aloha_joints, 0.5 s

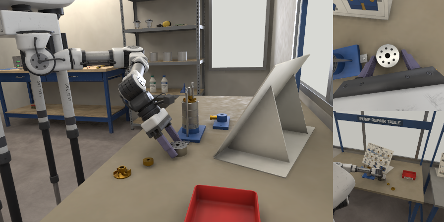R joints -63 90 102 115 -49 -71 97, 798 87 16, 54 20 -82, 35 -94 0, 70. Torso joints 650. Base. Camera 1200 -474 322, -59 76 -26, 80 60 -5
[-1.091, 1.566, 1.785, 2.005, -0.855, -1.244, 1.694, 0.64, 0.650, 0.000, 0.000, 0.000]

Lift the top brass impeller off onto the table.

[-1.107, 1.631, 1.693, 2.030, -0.962, -1.288, 1.732, 0.51, 0.650, 0.000, 0.000, 0.000]
